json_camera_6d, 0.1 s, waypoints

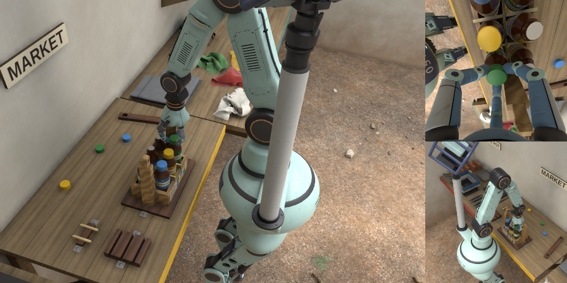R -134 -9 1232, -9 72 69, -57 -60 56, 27, tips 0 -21 145, 21 10 146, -17 12 145. Base. Camera 1041, 8 -72 -69
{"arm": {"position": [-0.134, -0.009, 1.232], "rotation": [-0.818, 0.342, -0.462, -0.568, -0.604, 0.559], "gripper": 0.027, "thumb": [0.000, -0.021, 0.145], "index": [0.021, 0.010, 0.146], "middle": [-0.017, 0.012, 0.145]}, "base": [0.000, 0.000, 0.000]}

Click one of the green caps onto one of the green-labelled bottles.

{"arm": {"position": [-0.134, -0.005, 1.236], "rotation": [-0.815, 0.351, -0.462, -0.575, -0.594, 0.563], "gripper": 0.013, "thumb": [0.000, 0.000, 0.135], "index": [-0.008, -0.004, 0.129], "middle": [0.008, -0.004, 0.129]}, "base": [0.000, 0.000, 0.000]}
